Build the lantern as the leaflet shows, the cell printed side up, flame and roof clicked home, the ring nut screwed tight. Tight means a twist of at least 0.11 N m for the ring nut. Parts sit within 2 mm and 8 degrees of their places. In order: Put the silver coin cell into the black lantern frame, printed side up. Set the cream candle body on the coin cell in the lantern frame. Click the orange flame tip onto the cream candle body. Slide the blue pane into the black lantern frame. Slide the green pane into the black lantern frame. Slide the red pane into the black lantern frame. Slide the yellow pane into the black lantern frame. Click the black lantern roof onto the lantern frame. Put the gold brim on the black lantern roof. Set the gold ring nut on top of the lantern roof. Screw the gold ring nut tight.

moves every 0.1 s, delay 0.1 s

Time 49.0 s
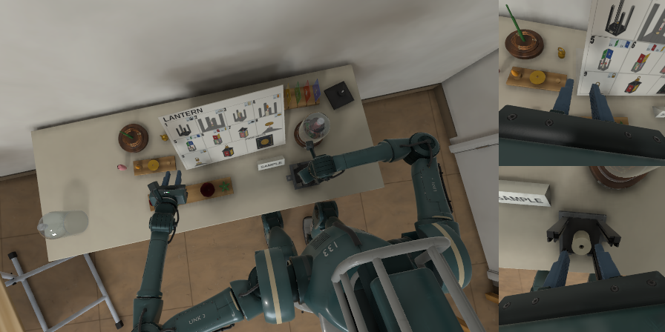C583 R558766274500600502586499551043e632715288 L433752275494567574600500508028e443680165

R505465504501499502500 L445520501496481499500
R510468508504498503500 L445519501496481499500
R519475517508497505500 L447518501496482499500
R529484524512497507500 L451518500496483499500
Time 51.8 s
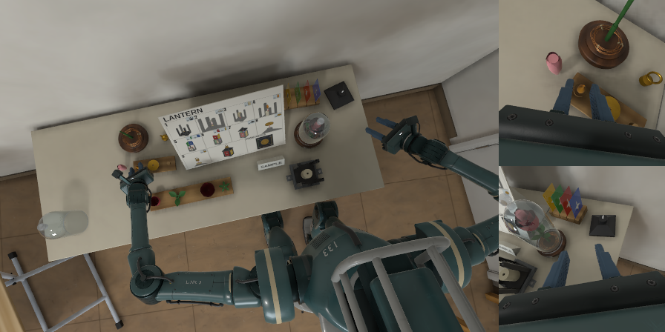C583 R609746315446564555572500570043e699697241 L391782284466575558586500551028e436698194

L498505502
hold
hold
L499500500500500500472
hold
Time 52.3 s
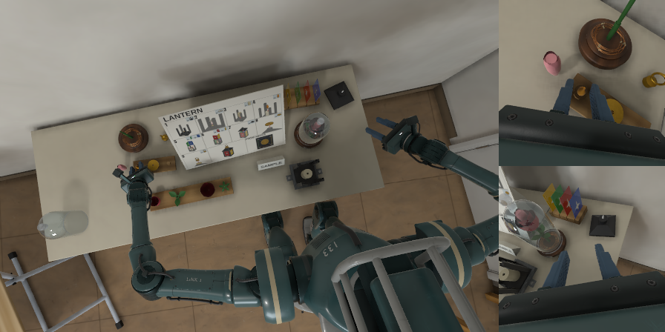C583 R609746315446564555572500570043e699697241 L390784285466574558586500551028e436700196

L500500500
hold
hold
hold
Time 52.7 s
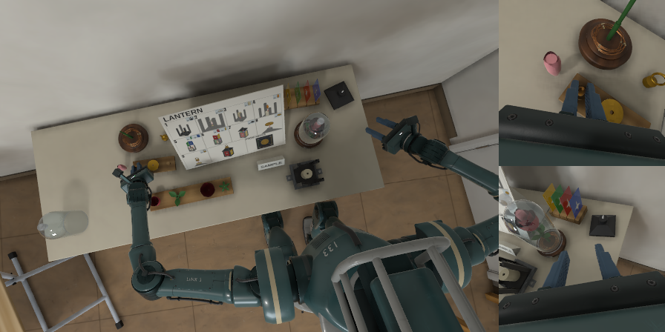C583 R609746315446564555572500570043e699697241 L390784285466574558586500551012e436700196

L500499500
L500493500
L500486500
L500484500
L501487500
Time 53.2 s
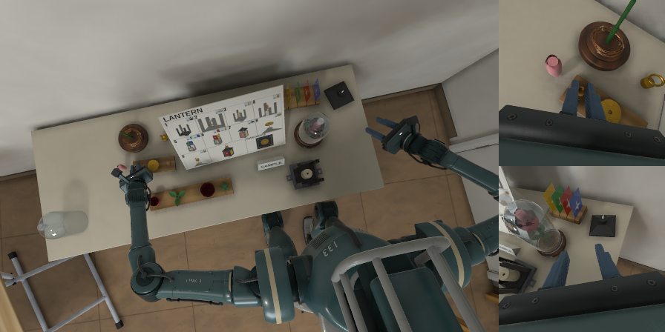C583 R609746315446564555572500570043e699697241 L390782285466574558586500551012e436699194

L500492500
hold
hold
hold
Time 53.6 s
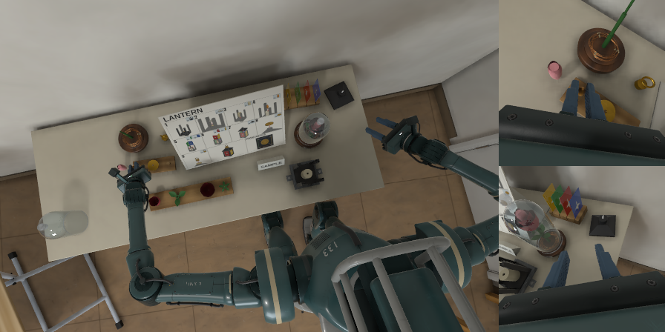C583 R609746315446564555572500570043e699697241 L390777284466574558586500551012e436697193

L508498500500503500500
L518495500500506500500
L532489499500511500500
L544485498500515500500
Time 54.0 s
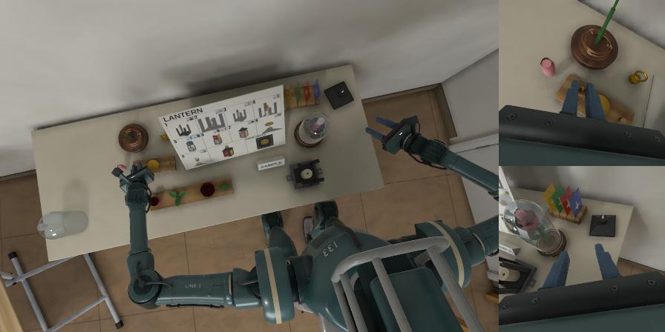C583 R609746315446564555572500570043e699697241 L395775284470574560589500545012e436696191

L551483498500518500500
L554482498500519500500
L555482498500519500500
L555482498500519499500e503493483
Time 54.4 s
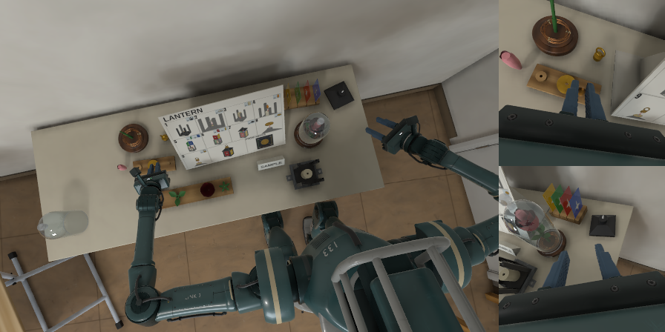C583 R609746315446564555572500570043e699697241 L416768283485574565598501521012e437691183

L555482498500519499500e503496485
L555482498500519500500
L555482498500519500500
L556483497500520499500
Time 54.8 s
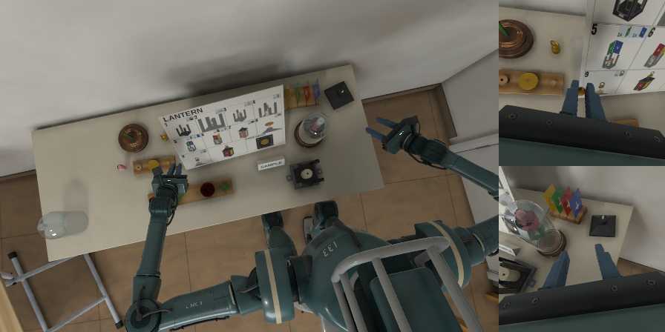C583 R609746315446564555572500570043e699698241 L439760282504574567600501494012e438688176

L555485496500520499500
L554487496500519500500
L554489497500519500500
L554491497500519500500
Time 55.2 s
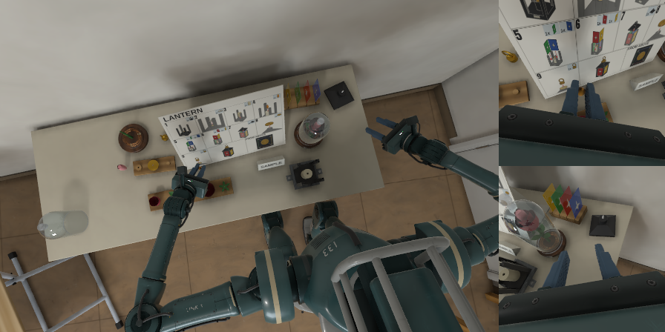C583 R609746315446564555572500570043e699698241 L462754280522574563594501466012e439687174

L554493496500519499500
L554495495500519499500
L554497495500519500500
L553499495500519500500
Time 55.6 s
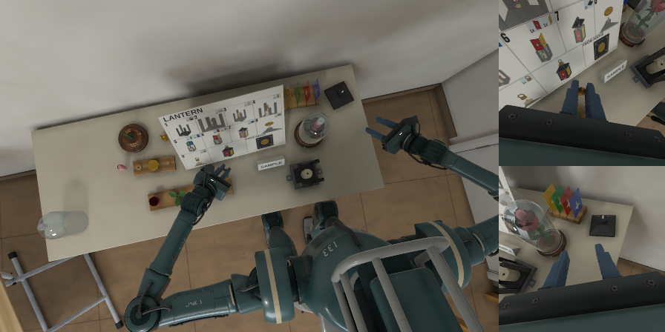C583 R609746315446564555572500570043e699698241 L485751278539574554581500441012e437689179

L553500495500519499500
L552500495500519499500
L552500494500519500500
L552500494500519500500
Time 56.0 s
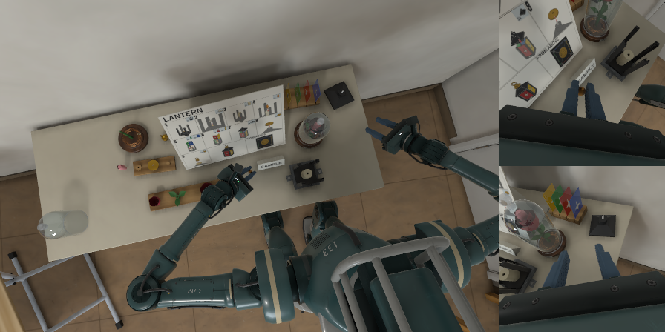C583 R609746315446564555572500570043e699698241 L508751276553574541561500421012e436694190

L552499494500519500500e502514542
L551499494501518500500
L549500495501517500500
L545502495500516499500
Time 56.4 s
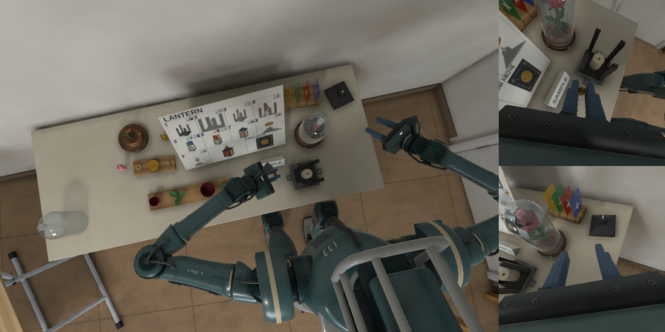C583 R609746315446564555572500570043e699698241 L530751273562574526538501407012e437701208

L536505497500513499500
L526509498500508500500
L516511499500504500500
L508510500
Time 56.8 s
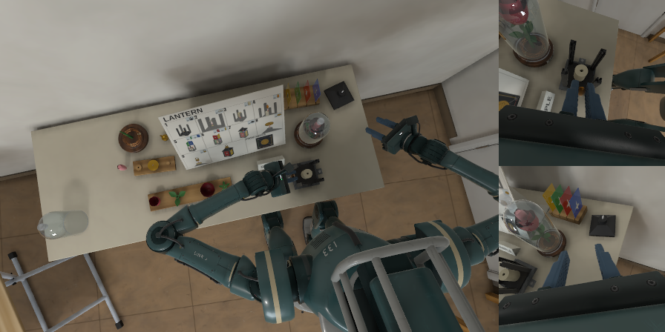C583 R609746315446564555572500570043e699698241 L544754272565574516522501402012e442707223

L503507500
hold
L500500500
hold
L501500501
L505503502
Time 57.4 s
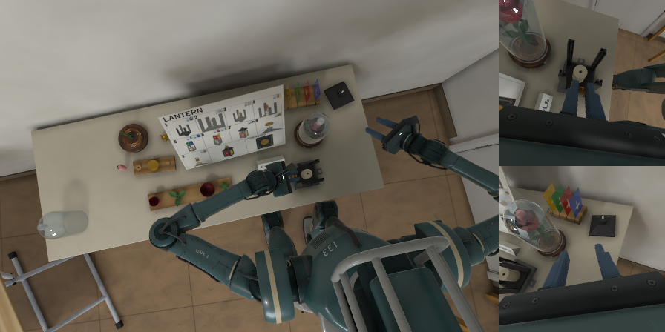C583 R609746315446564555572500570043e699698241 L545756272565574515522501402012e444709225

L511507503500501500500
L520512505501501501500
L526517507501501502500
L526517506501501501500e520513525
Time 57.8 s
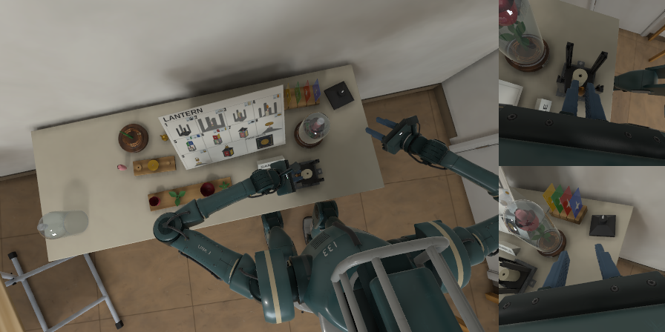C583 R609746315446564555572500570043e699698241 L550759273565574515521502402012e447712230

L522515505501501501500
L515513504
L509512502
L504510501
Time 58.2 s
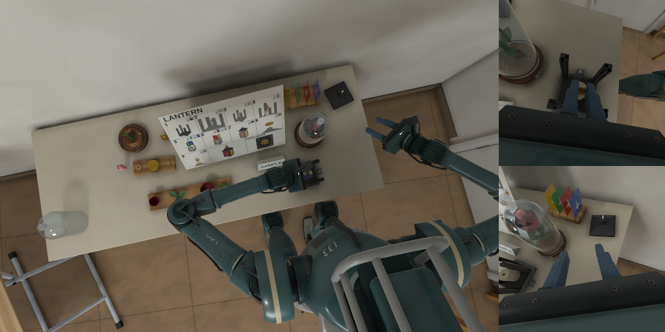C583 R609746315446564555572500570043e699698241 L560765275564575515519503402012e454717238

L503508500
L501505500
hold
hold
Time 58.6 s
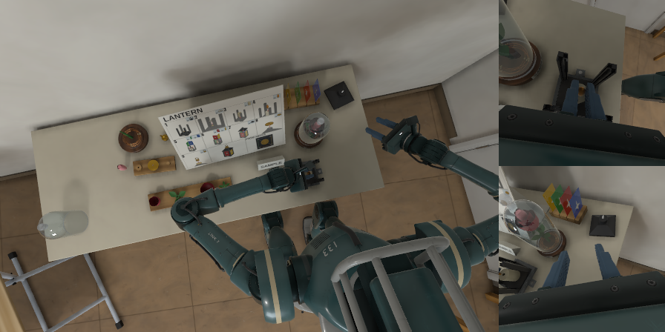C583 R609746315446564555572500570043e699698241 L561769276564575515519503402012e455719239

L500500500
hold
L501502501
L501504501501501500500
L501506501
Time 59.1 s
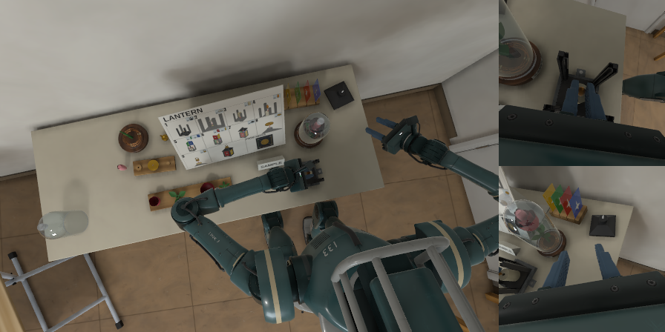C583 R609746315446564555572500570043e699698241 L561770276564575515519503402012e456720239

L500507500
L500508499
L500510500
L500511500
